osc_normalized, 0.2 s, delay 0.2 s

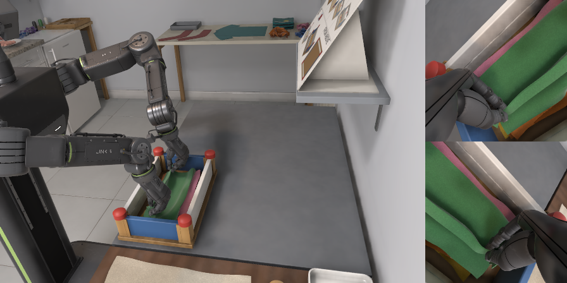R 497 -105 69, -41 -3 -91, 91 6 -41, 0, tips 13 33 104, 19 43 106, 2 40 105, -10 38 102, -23 40 92. L 489 89 63, -41 -1 -91, -91 -4 41, 0, tips 12 -31 105, 18 -41 105, 2 -42 106, -11 -39 103, -23 -39 92. Base. Camera 863 -759 713, -22 82 -52, 97 22 -7

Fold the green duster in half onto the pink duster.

[-0.002, -0.002, -0.004, 0.000, 0.000, 0.000, 1.00, 0.000, 0.000, 0.000, 0.000, 0.000, 0.000, 0.000, 0.000, 0.000, 0.000, 0.000, 0.000, 0.000, 0.000, 0.000, 0.000, -0.002, -0.002, 0.000, 0.000, 0.000, 1.00, 0.000, 0.000, 0.000, 0.000, 0.000, 0.000, 0.000, 0.000, 0.000, 0.000, 0.000, 0.000, 0.000, 0.000, 0.000, 0.000, 0.000, 0.000]
